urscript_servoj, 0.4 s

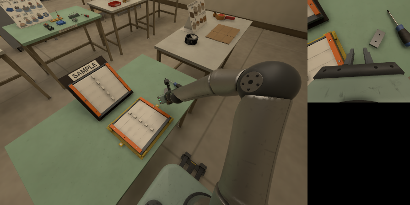R joints -24 42 29 113 24 -8 128, 416 480 73, 26 58 -77, 92 -38 3, 28. Torso joints 530. Base. Camera -11 197 712, 45 38 -81, 64 -77 0
servoj([-0.4228, 0.7249, 0.5140, 1.9670, 0.4173, -0.1446, 2.2290])
rq_move(189)
set_torso([0.530])
set_base([0.000, 0.000, 0.0000])

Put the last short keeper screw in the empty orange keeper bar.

servoj([-0.1927, 0.8568, 0.7321, 2.0087, 0.1856, -0.3556, 2.3122])
